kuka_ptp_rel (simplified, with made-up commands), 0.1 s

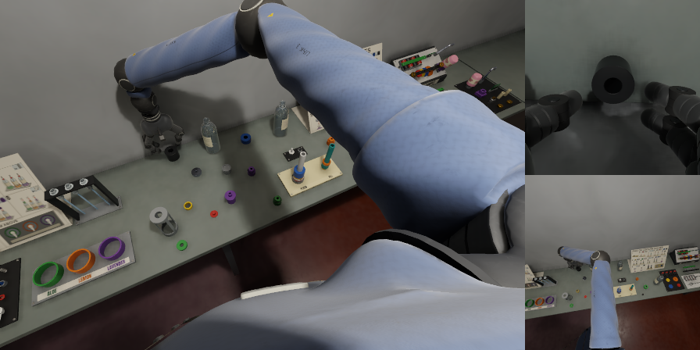R joints 84 2 -115 64 -61 -2 62, 898 102 91, 14 0 -99, -4 100 0, 62, tips 0 -43 177, 15 42 178, -15 42 178. Torso joints 912. Base. Head -21 57. Camera 125 -27 894, 51 -19 -84, -36 -93 0

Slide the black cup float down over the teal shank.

PTP_REL {A1 -0.86, A2 -0.33, A3 -0.23, A4 -1.04, A5 0.55, A6 -0.20, A7 -0.55}
GRIP(62.4)
